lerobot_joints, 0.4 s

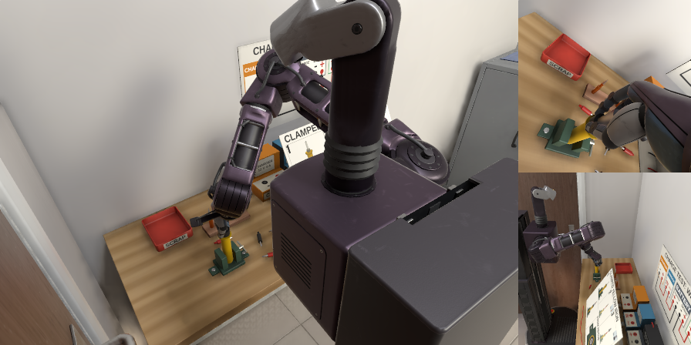R joints 112 -5 -121 126 65 -80 147, 363 63 123, 0 -1 -100, 98 -20 0, 12, tips 24 29 103, 21 54 106, 1 52 105, -8 34 48, -18 34 43. Torso joints 655. Base. Camera -189 265 697, 71 -40 -58, -52 -85 -6
{"j1.pos": 112.1, "j2.pos": -5.1, "j3.pos": -121.5, "j4.pos": 126.5, "j5.pos": 65.3, "j6.pos": -80.4, "j7.pos": 147.1, "grip.pos": 15, "thumb_x.pos": 23.6, "thumb_y.pos": 28.6, "thumb_z.pos": 102.8, "index_x.pos": 21.0, "index_y.pos": 53.8, "index_z.pos": 105.5, "middle_x.pos": 0.9, "middle_y.pos": 52.1, "middle_z.pos": 104.7, "ring_x.pos": -8.0, "ring_y.pos": 34.4, "ring_z.pos": 48.2, "little_x.pos": -18.0, "little_y.pos": 34.3, "little_z.pos": 43.2, "t1.pos": 655.3, "forward.pos": 0.0, "left.pos": 0.0, "turn_left.pos": 0.0}

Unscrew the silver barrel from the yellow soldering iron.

{"j1.pos": 115.3, "j2.pos": 7.2, "j3.pos": -129.5, "j4.pos": 133.6, "j5.pos": 38.3, "j6.pos": -55.0, "j7.pos": 116.3, "grip.pos": 0, "thumb_x.pos": 20.2, "thumb_y.pos": 63.8, "thumb_z.pos": 81.4, "index_x.pos": 16.7, "index_y.pos": 31.1, "index_z.pos": 95.3, "middle_x.pos": 4.2, "middle_y.pos": 33.8, "middle_z.pos": 94.3, "ring_x.pos": -9.0, "ring_y.pos": 35.4, "ring_z.pos": 47.2, "little_x.pos": -18.0, "little_y.pos": 35.3, "little_z.pos": 42.2, "t1.pos": 654.2, "forward.pos": 0.1, "left.pos": 0.2, "turn_left.pos": 0.0}
